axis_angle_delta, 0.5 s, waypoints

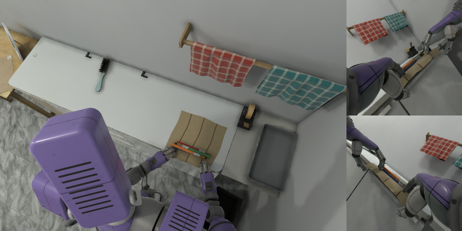R 296 -185 789, 51 28 -81, 71 40 58, 53, tips 15 18 125, 20 81 126, 4 90 125, -13 77 121. L 297 4 786, 50 -29 -82, -70 42 -58, 45, tips 16 -28 123, 21 -88 126, 4 -88 125, -12 -86 122. Base. Camera 145 -190 1965, 30 21 -93, 39 -92 -8

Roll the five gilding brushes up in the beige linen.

right position: 0.6 0.7 0.0; rotation: -0.22 0.94 0.27 0.7; gripper: 3.9; thumb: 0.0 0.5 -0.1; index: 0.0 -0.6 0.0; middle: 0.0 -1.1 0.0; ring: 0.1 -0.1 0.0
left position: 0.7 -0.4 0.2; rotation: 0.96 0.27 0.00 0.6; gripper: 4.4; thumb: -0.1 0.7 0.2; index: 0.0 0.7 0.0; middle: 0.0 0.7 0.1; ring: 0.0 1.0 0.0
base: 0.0 0.0 0.0
